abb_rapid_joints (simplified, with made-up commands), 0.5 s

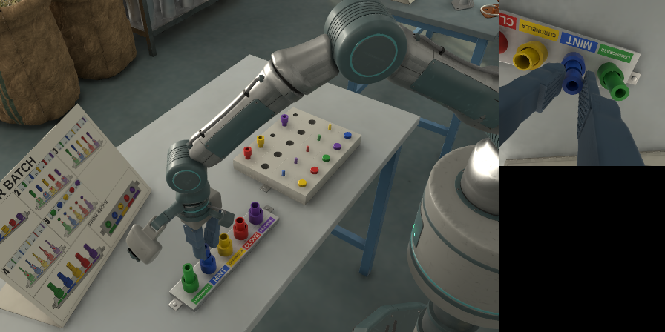R joints -30 52 81 2 47 43, 591 327 88, -1 2 -100, 25 97 2, 20. Torso joints 269. Base. Camera 220 849 929, 31 -66 -68, -92 -40 -4
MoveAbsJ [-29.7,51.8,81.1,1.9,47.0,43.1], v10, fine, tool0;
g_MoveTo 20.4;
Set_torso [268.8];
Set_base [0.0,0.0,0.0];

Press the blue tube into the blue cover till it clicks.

MoveAbsJ [-29.7,53.3,81.0,2.1,45.4,43.0], v30, fine, tool0;
g_MoveTo 9.5;
Set_base [0.2,0.1,0.0];
